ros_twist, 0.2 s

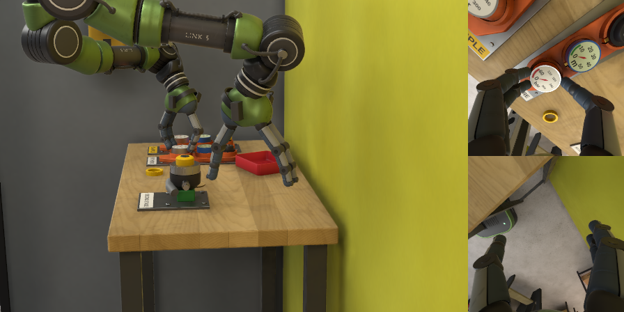R 617 -35 138, 6 1 -100, 98 -20 6, 126, tips 0 -75 146, 12 74 147, -12 74 147. L 297 556 45, -4 2 -100, 93 -35 -4, 45, tips 0 32 145, 12 -31 147, -12 -30 147. Base. Camera 911 -1303 481, -24 94 -23, 97 25 -1

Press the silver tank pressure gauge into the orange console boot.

right_twist: {linear: {x: 0.000, y: 0.000, z: 0.000}, angular: {x: 0.00, y: 0.00, z: 0.00}}
right_gripper: {position: 0.126}
right_thumb: {thumb_x: 0.000, thumb_y: 0.000, thumb_z: 0.000}
right_index: {index_x: 0.000, index_y: 0.000, index_z: 0.000}
right_middle: {middle_x: 0.000, middle_y: 0.000, middle_z: 0.000}
left_twist: {linear: {x: -0.010, y: -0.075, z: 0.076}, angular: {x: 0.00, y: -0.02, z: -0.17}}
left_gripper: {position: 0.054}
left_thumb: {thumb_x: 0.000, thumb_y: 0.018, thumb_z: 0.000}
left_index: {index_x: 0.000, index_y: -0.009, index_z: 0.000}
left_middle: {middle_x: 0.000, middle_y: -0.019, middle_z: 0.000}
cmd_vel: {linear: {x: 0.000, y: 0.000}, angular: {z: 0.00}}
